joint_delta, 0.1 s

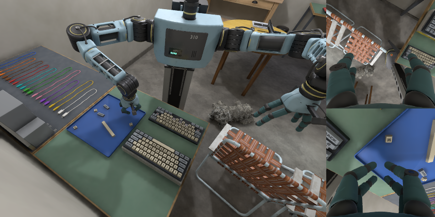R joints 95 58 -111 120 -88 86 -60, 354 -237 73, -22 -12 -97, 50 -86 -1, 15, tips 19 -16 131, 19 16 131, -19 16 131, -19 -16 131. L joints 120 58 -103 86 -75 103 -62, 496 340 298, 0 0 -100, 0 -100 0, 112, tips 19 66 131, 19 -66 131, -19 -66 131, -19 66 131. Torso joints 698. Base. Camera 834 -35 688, -64 -4 -77, -13 99 6

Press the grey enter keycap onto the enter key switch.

R528625461504409521185498t500501500i500500500m500499500r500501500
